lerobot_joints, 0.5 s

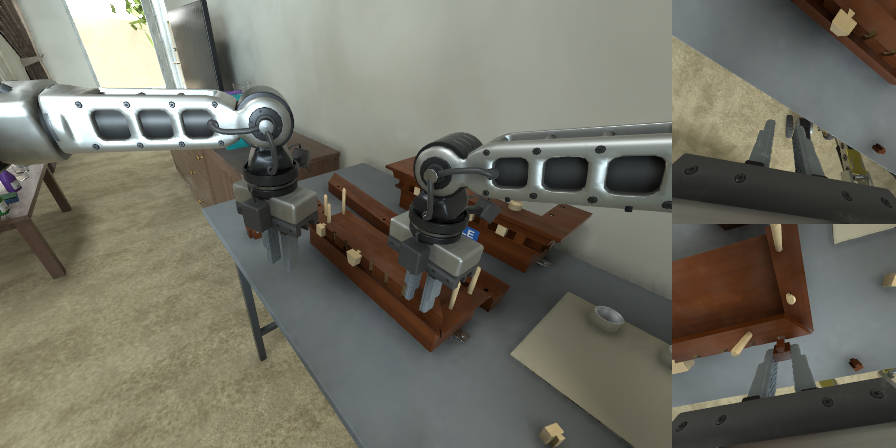R joints 109 2 -111 79 -67 75 100, 448 44 921, 0 0 -100, -50 -87 0, 19. L joints 117 58 -110 113 -76 88 42, 400 250 962, 0 0 -100, -17 -99 0, 24. Torso joints 353. Base. Head 24 33. Camera 122 36 1246, 77 34 -54, 41 -91 0
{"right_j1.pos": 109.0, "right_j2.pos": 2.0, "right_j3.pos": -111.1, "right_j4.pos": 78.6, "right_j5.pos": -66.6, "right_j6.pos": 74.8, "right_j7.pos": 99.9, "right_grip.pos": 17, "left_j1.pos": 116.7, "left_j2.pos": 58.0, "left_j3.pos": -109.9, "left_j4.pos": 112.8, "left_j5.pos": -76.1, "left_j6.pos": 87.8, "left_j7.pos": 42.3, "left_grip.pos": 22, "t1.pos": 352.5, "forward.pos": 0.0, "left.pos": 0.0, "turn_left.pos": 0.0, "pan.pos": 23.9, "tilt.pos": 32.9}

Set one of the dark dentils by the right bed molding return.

{"right_j1.pos": 108.4, "right_j2.pos": 1.9, "right_j3.pos": -111.5, "right_j4.pos": 78.7, "right_j5.pos": -67.1, "right_j6.pos": 74.2, "right_j7.pos": 100.0, "right_grip.pos": 0, "left_j1.pos": 116.6, "left_j2.pos": 58.0, "left_j3.pos": -109.9, "left_j4.pos": 112.8, "left_j5.pos": -76.1, "left_j6.pos": 87.8, "left_j7.pos": 42.3, "left_grip.pos": 22, "t1.pos": 352.5, "forward.pos": -0.2, "left.pos": 0.1, "turn_left.pos": 0.0, "pan.pos": 23.9, "tilt.pos": 32.9}
